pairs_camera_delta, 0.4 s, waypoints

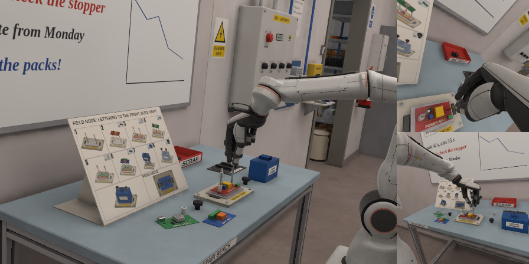R 123 90 1522, -11 96 26, -30 -28 91, 3, tips 22 55 177, 34 78 178, 9 79 178, -14 59 84, -31 58 76. Base. Camera 513, 10 -97 -21

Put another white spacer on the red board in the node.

position x=-3 y=+45 z=+10 rotation rx=+0.0 ry=+0.0 rz=-0.1 grip=-3 thumb thumb_x=+1 thumb_y=+6 thumb_z=-2 index index_x=-1 index_y=-2 index_z=+0 middle middle_x=+0 middle_y=-3 middle_z=-1 ring ring_x=+1 ring_y=+0 ring_z=+0 little little_x=+1 little_y=+0 little_z=+0
